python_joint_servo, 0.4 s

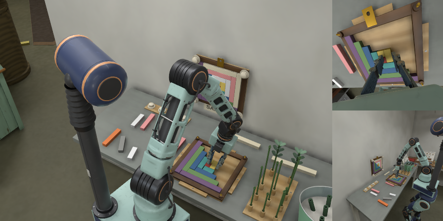R joints -8 29 -13 122 28 37 -37, 424 31 46, -4 18 -98, 18 -97 -18, 31. Torso joints 379. Base. Camera -426 -528 1205, 54 53 -65, 68 -73 -3
arm.servo_j([-0.144, 0.499, -0.224, 2.123, 0.489, 0.639, -0.650])
arm.gripper.move(0.031)
torso.move(0.379)
base.move(0.000, 0.000, 0.000)

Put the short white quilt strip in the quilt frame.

arm.servo_j([-0.147, 0.476, -0.234, 2.122, 0.472, 0.664, -0.638])
arm.gripper.move(0.030)
